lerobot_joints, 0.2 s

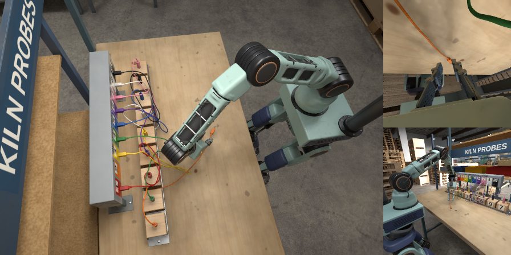R joints -3 58 21 80 -29 86 -5, 454 46 68, -50 -40 -77, 63 -78 0, 30. Torso joints 384. Base. Camera 614 405 1008, -11 -40 -91, -98 17 4
{"j1.pos": -2.6, "j2.pos": 58.3, "j3.pos": 20.9, "j4.pos": 79.7, "j5.pos": -29.3, "j6.pos": 86.3, "j7.pos": -5.4, "grip.pos": 22, "t1.pos": 383.8, "forward.pos": 0.0, "left.pos": 0.0, "turn_left.pos": 0.0}

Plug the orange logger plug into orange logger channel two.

{"j1.pos": -3.4, "j2.pos": 56.4, "j3.pos": 21.2, "j4.pos": 83.8, "j5.pos": -32.0, "j6.pos": 84.1, "j7.pos": -7.3, "grip.pos": 22, "t1.pos": 383.8, "forward.pos": 0.1, "left.pos": 0.0, "turn_left.pos": 0.0}
